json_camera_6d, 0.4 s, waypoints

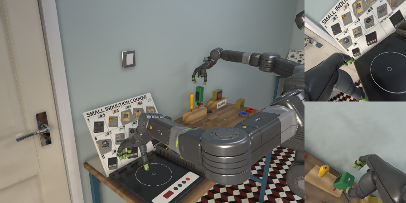R 320 -131 1522, 1 95 32, -73 -21 65, 60, tips 15 9 124, 24 84 125, 6 84 125, -10 40 66, -21 39 60. L -62 229 869, 2 95 32, 70 22 -68, 96, tips 15 12 123, 21 -106 124, 4 -106 125, -13 -107 122, -28 -104 102. Base. Camera 627, -2 -95 -32
{"right": {"position": [0.320, -0.131, 1.522], "rotation": [-0.687, 0.241, -0.686, -0.727, -0.208, 0.655], "gripper": 0.060, "thumb": [0.015, 0.009, 0.124], "index": [0.024, 0.084, 0.125], "middle": [0.006, 0.084, 0.125], "ring": [-0.010, 0.040, 0.066], "little": [-0.021, 0.039, 0.060]}, "left": {"position": [-0.062, 0.229, 0.869], "rotation": [0.714, -0.236, 0.659, 0.700, 0.220, -0.680], "gripper": 0.096, "thumb": [0.015, 0.012, 0.123], "index": [0.021, -0.106, 0.124], "middle": [0.004, -0.106, 0.125], "ring": [-0.013, -0.107, 0.122], "little": [-0.028, -0.104, 0.102]}, "base": [0.000, 0.000, 0.000]}

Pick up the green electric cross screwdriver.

{"right": {"position": [0.324, -0.064, 1.545], "rotation": [-0.699, 0.238, -0.675, -0.715, -0.210, 0.667], "gripper": 0.060, "thumb": [0.015, 0.009, 0.124], "index": [0.024, 0.085, 0.125], "middle": [0.006, 0.084, 0.125], "ring": [-0.010, 0.041, 0.066], "little": [-0.021, 0.039, 0.059]}, "left": {"position": [-0.062, 0.229, 0.869], "rotation": [0.714, -0.237, 0.659, 0.700, 0.221, -0.679], "gripper": 0.096, "thumb": [0.015, 0.012, 0.123], "index": [0.021, -0.106, 0.124], "middle": [0.004, -0.106, 0.125], "ring": [-0.013, -0.107, 0.122], "little": [-0.028, -0.104, 0.102]}, "base": [0.000, 0.000, 0.000]}
